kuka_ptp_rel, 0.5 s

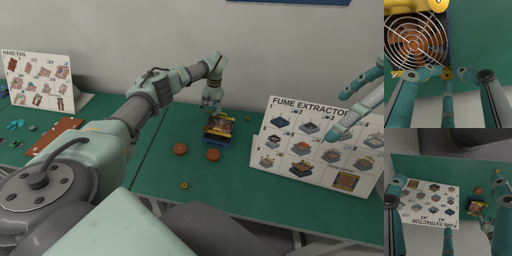R joints 117 20 -85 92 -109 128 121, 449 -56 433, 0 0 -100, 0 100 0, 142, tips 0 -82 147, 71 41 147, -71 41 147. L joints 75 33 -72 48 -139 106 113, 636 364 104, 0 0 -100, -70 71 0, 19, tips 0 16 146, 15 -10 146, -16 -9 146. Torso joints 389. Base. Head 38 46. Camera 91 51 645, 54 43 -72, 62 -79 0

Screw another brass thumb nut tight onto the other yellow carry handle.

R: PTP_REL {A1 0.01, A2 -0.01, A3 0.03, A4 0.05, A5 0.01, A6 0.01, A7 0.06}
L: PTP_REL {A1 3.12, A2 0.10, A3 -8.59, A4 -1.26, A5 8.76, A6 -4.76, A7 -61.40}
L: GRIP(3.8)
L: SET_thumb({thumb_x 0.0, thumb_y -1.1, thumb_z -1.0})
